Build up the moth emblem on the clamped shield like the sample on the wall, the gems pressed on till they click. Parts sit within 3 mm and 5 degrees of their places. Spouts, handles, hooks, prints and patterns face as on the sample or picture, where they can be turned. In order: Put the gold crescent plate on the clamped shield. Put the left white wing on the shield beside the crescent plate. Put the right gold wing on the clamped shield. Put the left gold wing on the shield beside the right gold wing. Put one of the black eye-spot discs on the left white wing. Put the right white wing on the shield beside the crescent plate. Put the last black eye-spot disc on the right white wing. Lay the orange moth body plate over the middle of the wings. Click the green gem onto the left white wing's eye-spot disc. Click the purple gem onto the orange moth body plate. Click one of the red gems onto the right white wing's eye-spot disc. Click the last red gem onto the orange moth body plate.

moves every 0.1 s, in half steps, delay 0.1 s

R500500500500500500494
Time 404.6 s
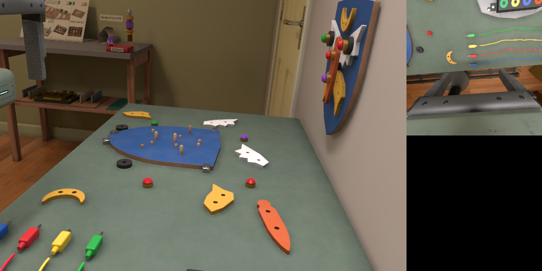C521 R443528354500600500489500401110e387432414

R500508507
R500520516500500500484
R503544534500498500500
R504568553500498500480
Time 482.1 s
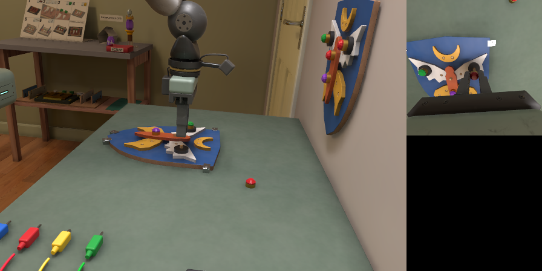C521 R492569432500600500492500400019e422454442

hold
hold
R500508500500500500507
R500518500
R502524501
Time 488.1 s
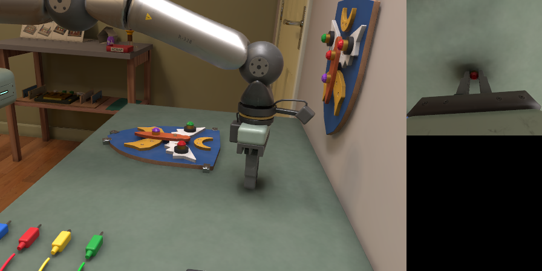C521 R527583405504600498472500404018e439505427

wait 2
R500484500500500500509
R498462503
R487436515500502500500
R473422531500504500500
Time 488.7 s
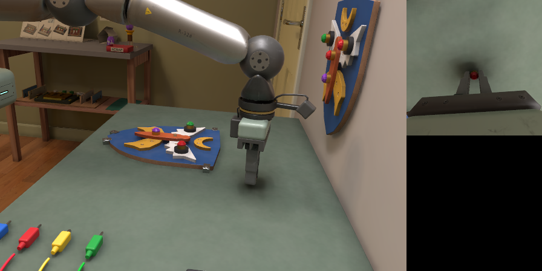C521 R527579405504600499472500404019e439501427

R454436552500506500500
R437464570500508500500
R424484583500510500500
R416494590501512503500
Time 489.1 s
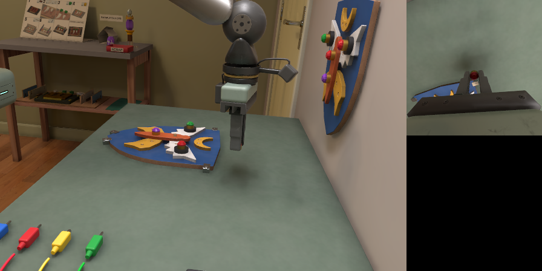C521 R518567416504600498468500405019e433474435

R414502593501512503500
R415502591501512503500
R419502587499512502500
R425506581500512500500
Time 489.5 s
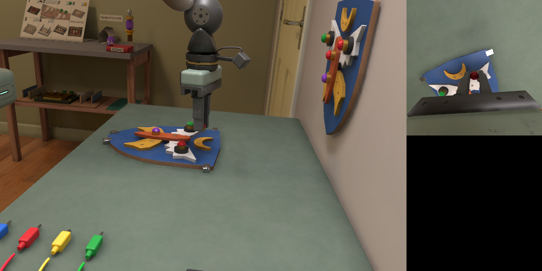C521 R500566436504600498459500409019e424456447

R443512562502508501500
R467518536501504503500
R487516515
hold
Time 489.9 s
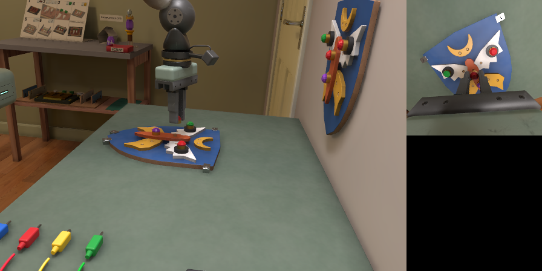C521 R488568449503600498453500412019e418449455

hold
hold
R502508501500500500507
R502518501
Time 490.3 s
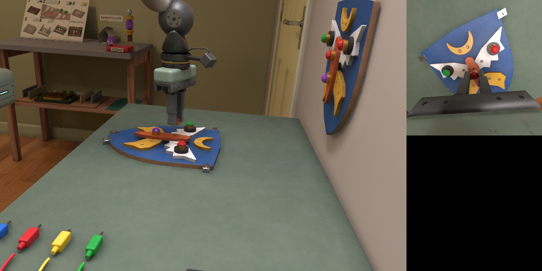C521 R487569450503600498453500412019e418450456

R502526501
R500526500
R500520500
R500512500
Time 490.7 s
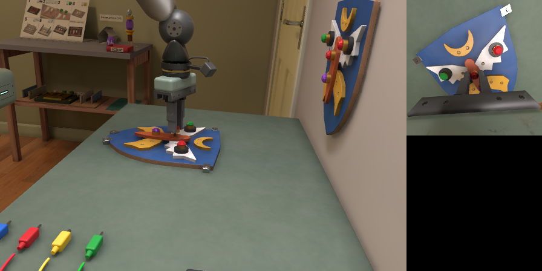C521 R487574450503600498453499412019e420452456

R500508500
R500508500
hold
hold
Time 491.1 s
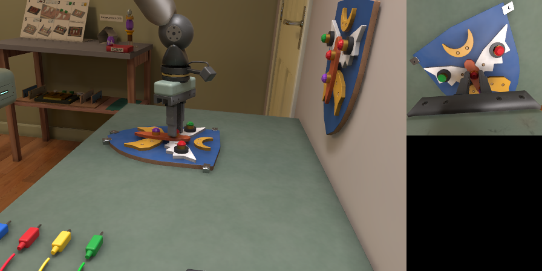C521 R487576450503600498453499412019e421454456

hold
R502510501501500498490
R500518500
R500524500
R502530501
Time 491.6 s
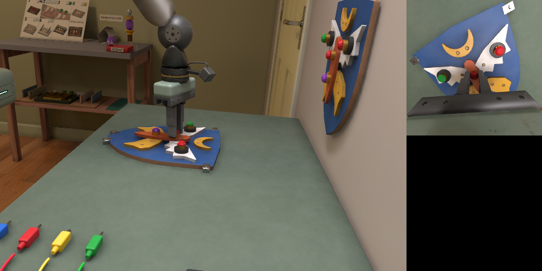C521 R487577450504600498453500412018e422454456

R502532501
hold
R502520501
R502508501
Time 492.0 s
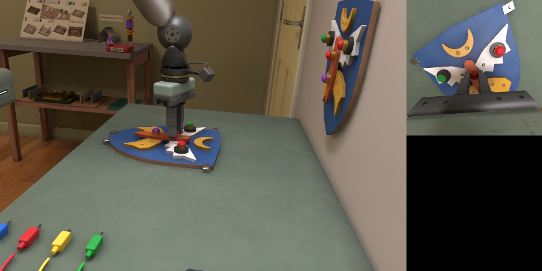C521 R487577450504600498453500412018e422454456

R502500501e499500509
R502496501e499498509
R502494501e498498503
Re498498499
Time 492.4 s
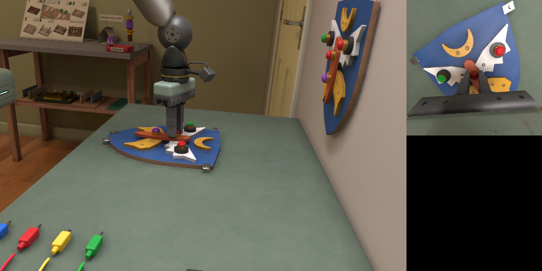C521 R487577450504600498453500412018e421454457

hold
R502494501500500500500
R502494501500500500510
R502494501500500500509
hold
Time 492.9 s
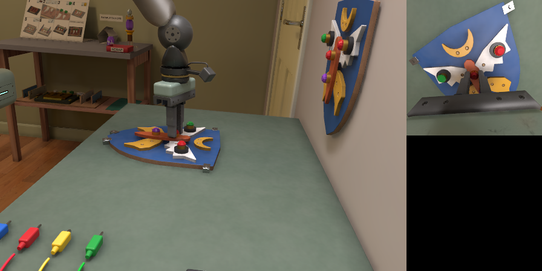C521 R487576450504600498453500412023e421454457

hold
R498498499
R498482499
R498460499500500500510
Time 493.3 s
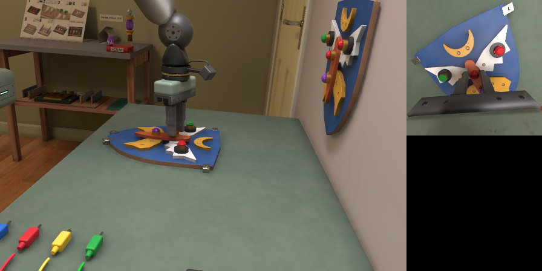C521 R487575450504600498453500412027e421453457

R490426501
R478398501501500503530
R459390499502500504500
R445402498504500505513
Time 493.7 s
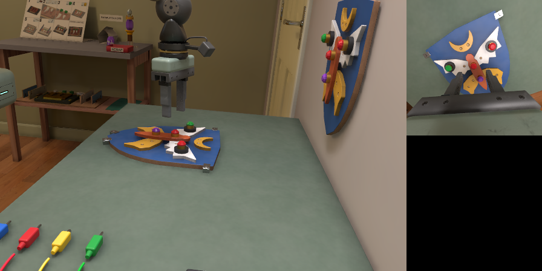C521 R485560450503600498453500412067e413444457

R450430499
R466458499501500503500
R484482500
R496494500501502503500
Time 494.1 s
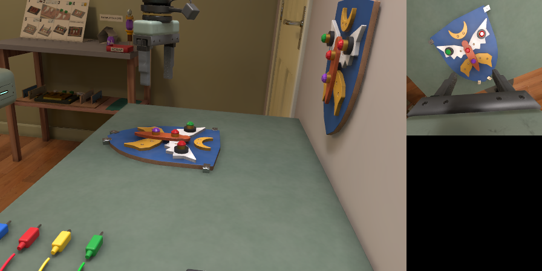C521 R475544450501600500453501411080e400434455

R500502500
R500502500
hold
hold
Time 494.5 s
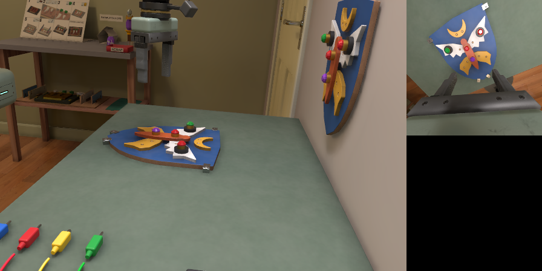C521 R474543450500600500453500412080e400433455

hold
hold
hold
hold
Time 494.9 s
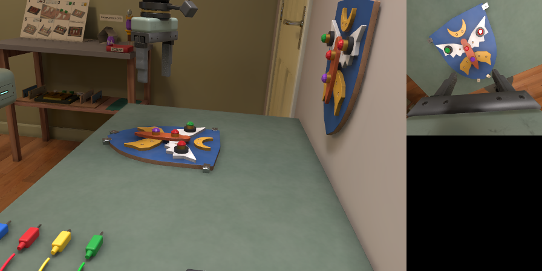C521 R474543450500600500453500412080e400433455

hold
hold
hold
hold
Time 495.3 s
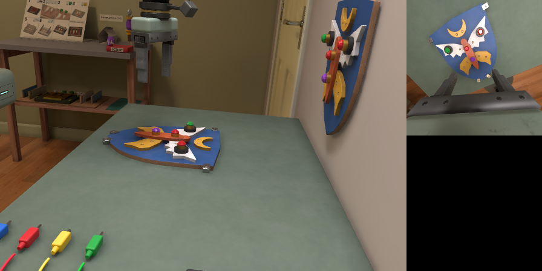C521 R475543450500600500453500412080e400433455

done
